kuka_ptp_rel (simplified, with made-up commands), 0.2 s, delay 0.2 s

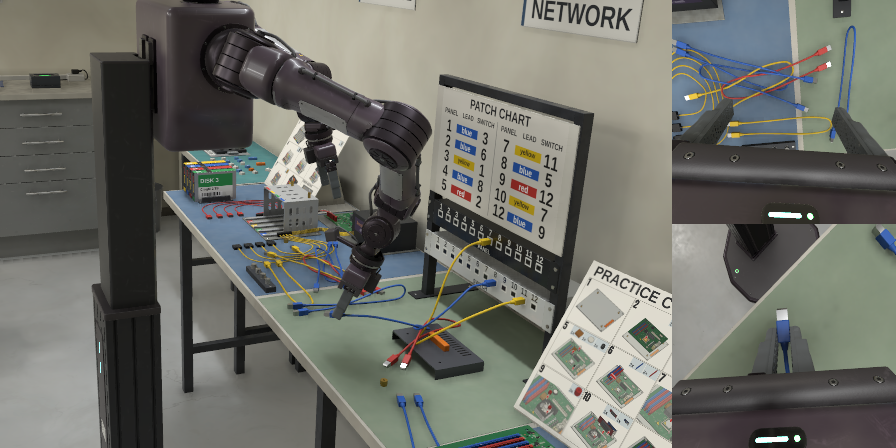R joints 66 51 -112 102 -53 0 -4, 299 -185 101, -28 24 -93, 65 76 0, 13. L joints 98 53 -118 119 -59 -18 141, 445 197 258, 25 -5 -97, -18 -98 0, 110. Torso joints 924. Base. Camera -387 -1567 805, 41 85 -31, 91 -42 4

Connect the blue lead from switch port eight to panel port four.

R: PTP_REL {A1 0.94, A2 3.38, A3 -0.02, A4 2.27, A5 2.34, A6 1.44, A7 6.50}
R: GRIP(0.0)
L: PTP_REL {A1 0.11, A2 0.03, A3 0.06, A4 0.05, A5 -0.12, A6 0.10, A7 0.06}
SET_torso({t1 -0.9})
